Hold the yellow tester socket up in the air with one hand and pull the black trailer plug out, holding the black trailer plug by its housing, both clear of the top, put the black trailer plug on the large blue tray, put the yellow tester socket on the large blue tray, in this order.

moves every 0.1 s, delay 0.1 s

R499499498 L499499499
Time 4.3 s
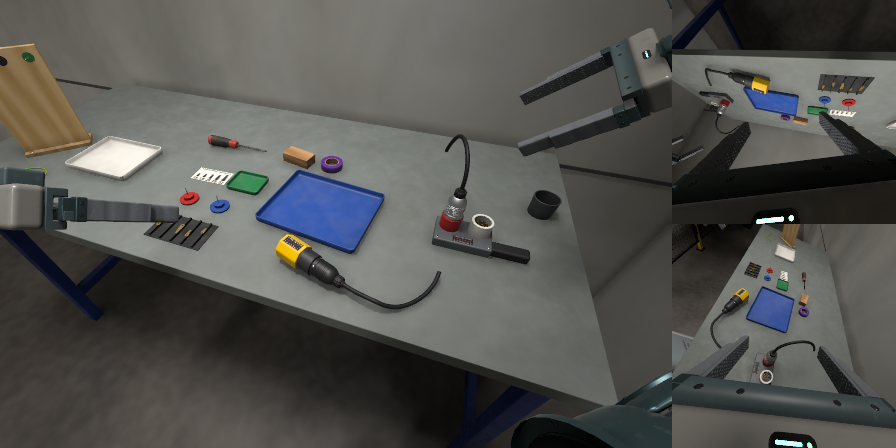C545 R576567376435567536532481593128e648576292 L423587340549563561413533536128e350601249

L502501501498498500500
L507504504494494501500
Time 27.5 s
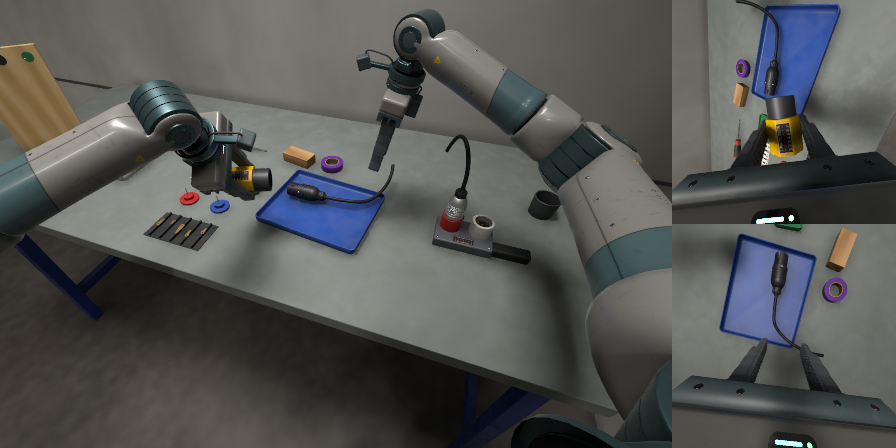C545 R522607407483598507533499594061e591570349 L450607385515583554505554416054e377570295

hold
hold
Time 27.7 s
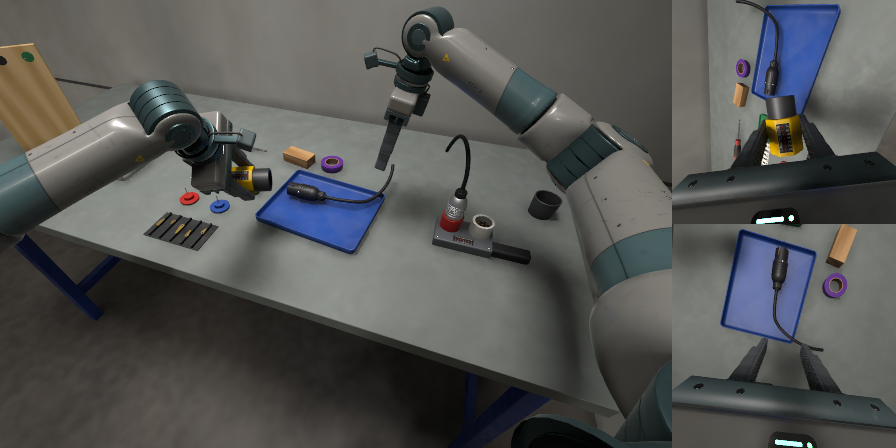C545 R525606406483598506533500594061e594569348 L450607385515583554505554416054e377570295

R500498499
hold
L501499498499500500500
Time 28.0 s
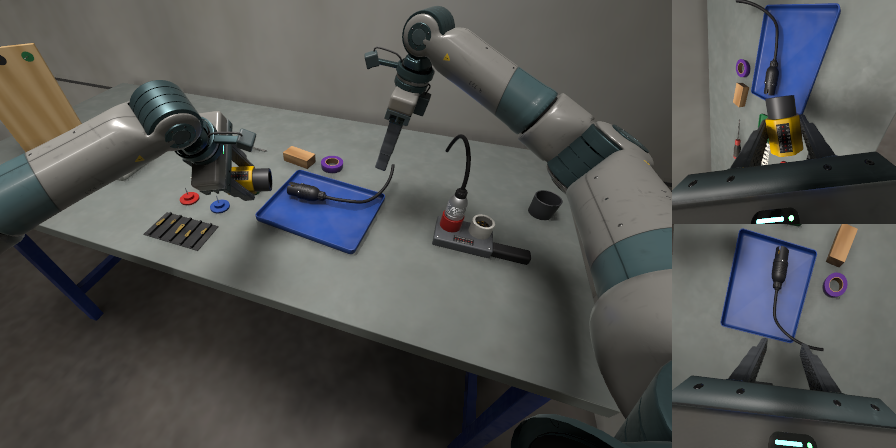C545 R525606406483598506533500594061e594569348 L450607385515583554505554416054e377570295

L509503499496499500500
L520508500492498499500
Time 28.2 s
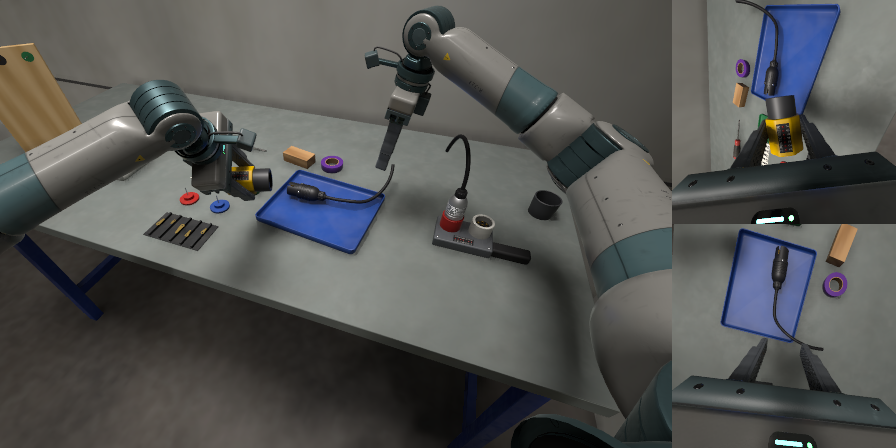C545 R525606406483598506533500594061e594569348 L451607385515583554505553416054e377570295

L536514502486497499500
L549519504482496498500
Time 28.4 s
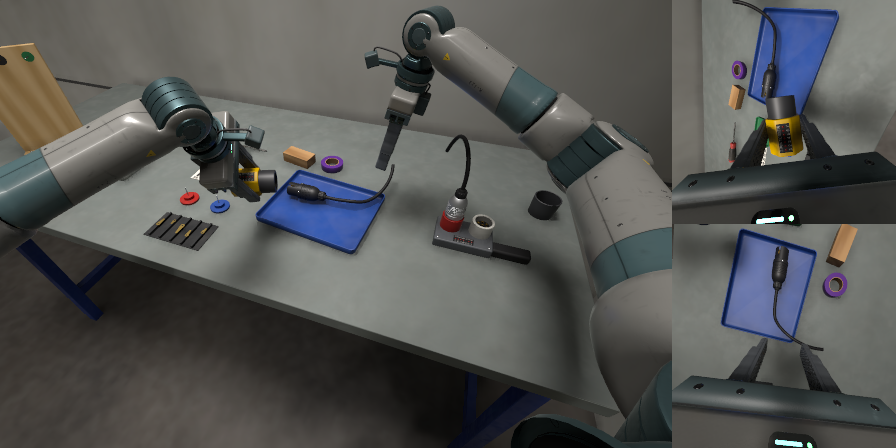C545 R525606406483598506533500594061e594569348 L454609385514586549507549413054e380570297

L557522504479495498500
L559523504478494498500
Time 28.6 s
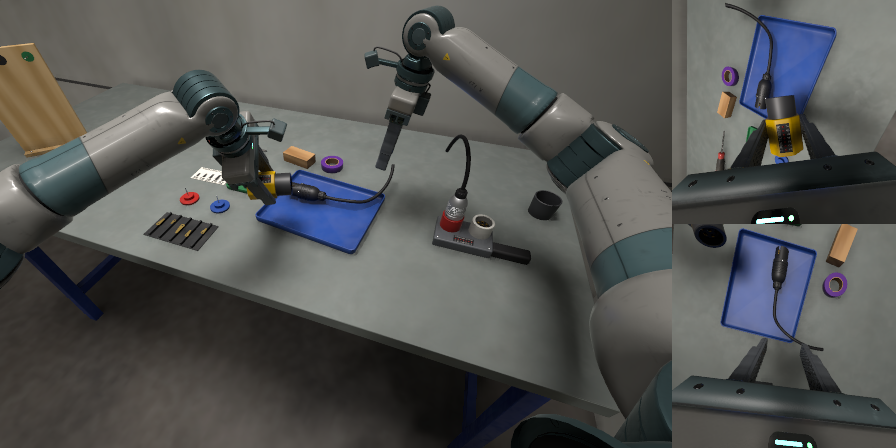C545 R525606406483598506533500594061e594569348 L463612386515591539509538408054e389570303

L559524503477494497500
L558525503478495497500
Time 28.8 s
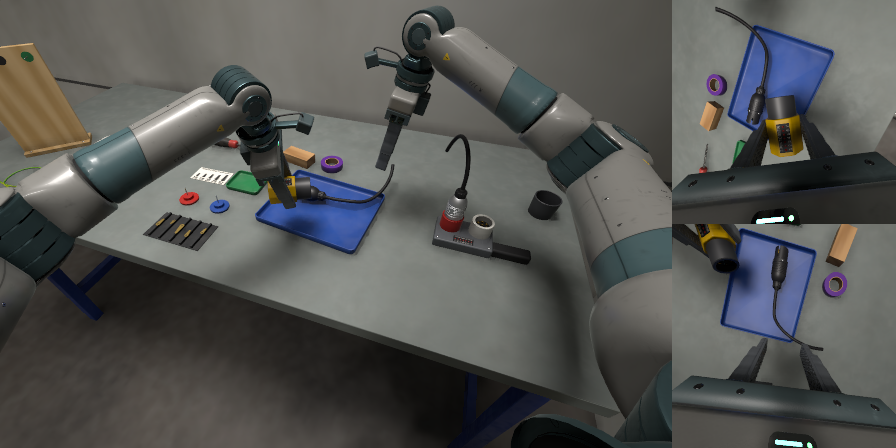C545 R525606406483598506533500594061e594569348 L473617387515595526513525404054e401569308

L551532502481496497500
L540538501486497498500
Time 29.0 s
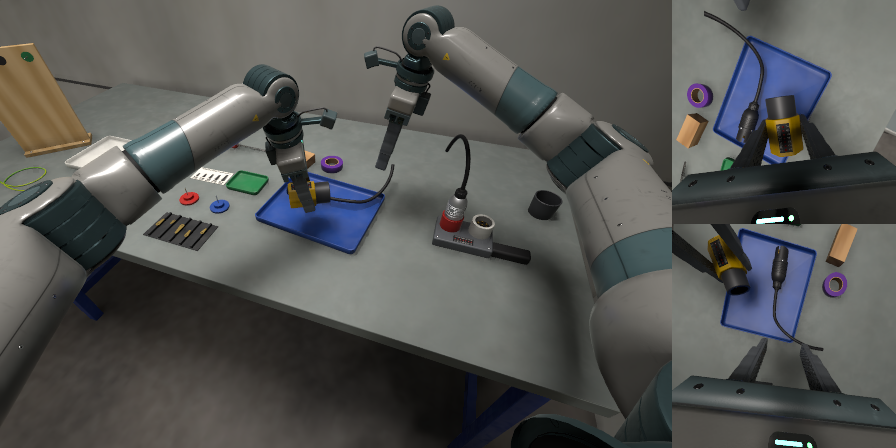C545 R525606406483598506533500594061e594569348 L483622388516598513516510402054e416569313

L523540500492497499500
L510537500
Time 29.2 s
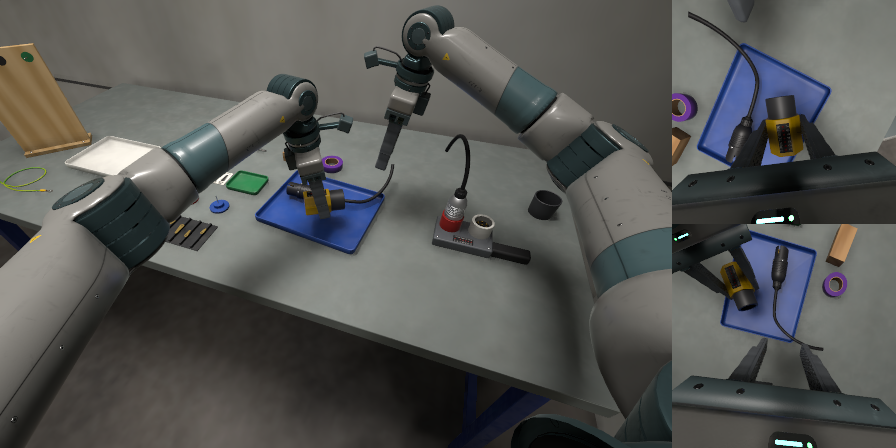C545 R525606406483598506533500594061e594569348 L490629388517598504518501402054e428569314

L501529499
L499520498
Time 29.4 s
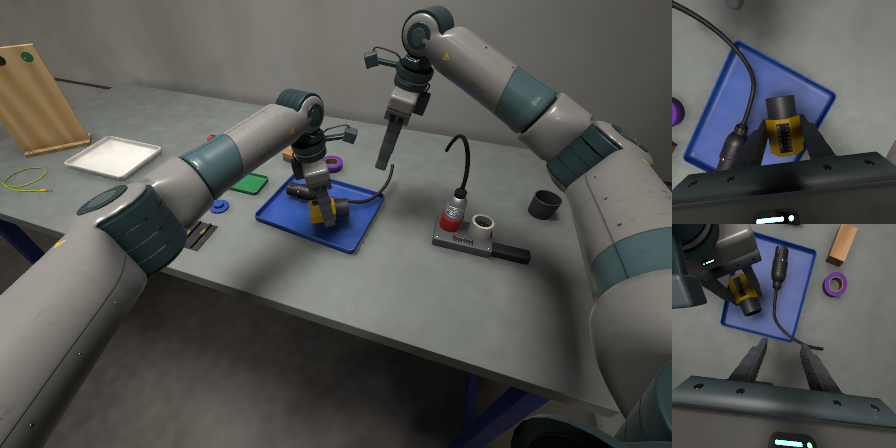C545 R524606406483598506533500594061e594569348 L492635388517599503519500402054e433572314

L499510498
hold
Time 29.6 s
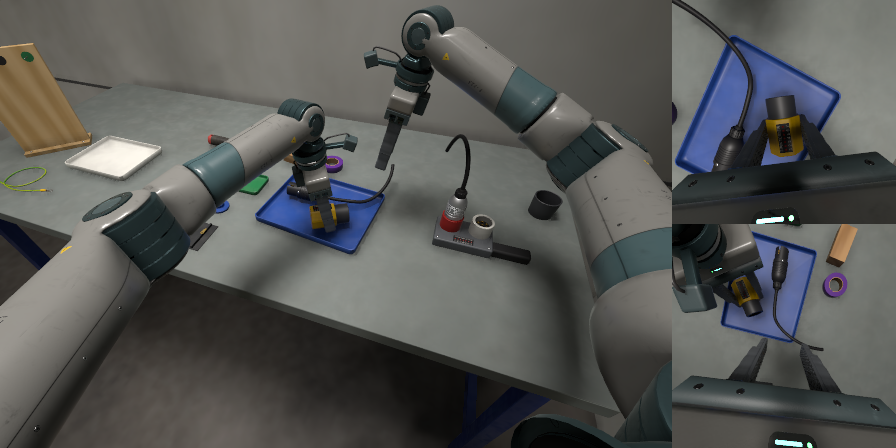C545 R525606406483598506533500594061e594569348 L492639388517598504519500402055e434574314

hold
hold
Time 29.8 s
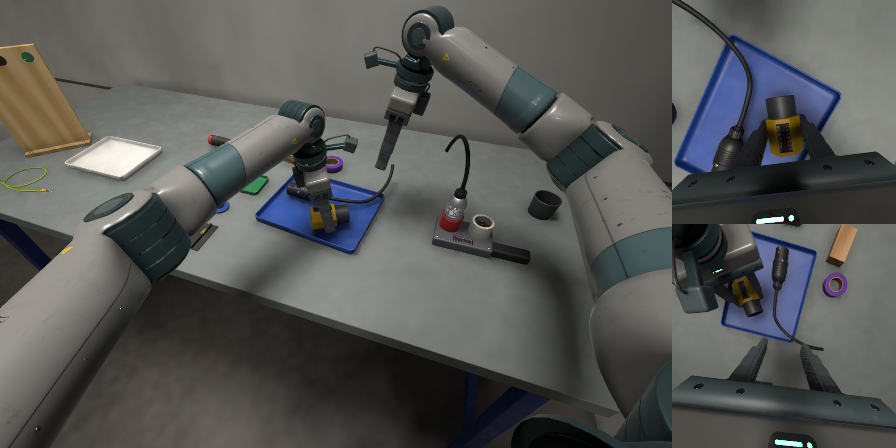C545 R525606406483598506533500594061e594569348 L492639389517599504519500402054e434575314

L499499499
hold
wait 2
